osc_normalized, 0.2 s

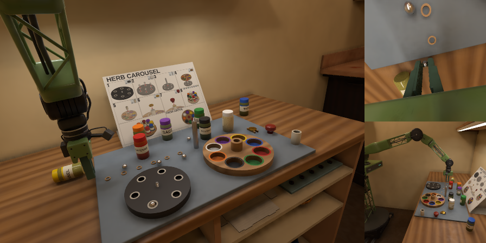R 1070 141 23, 0 1 -100, -100 0 0, 15. Base. Camera 510 66 372, 85 -36 -39, -43 -90 -11

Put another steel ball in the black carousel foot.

[-0.188, -0.112, 0.080, -0.007, 0.010, 0.000, 0.77, 0.000, 0.000, 0.000]
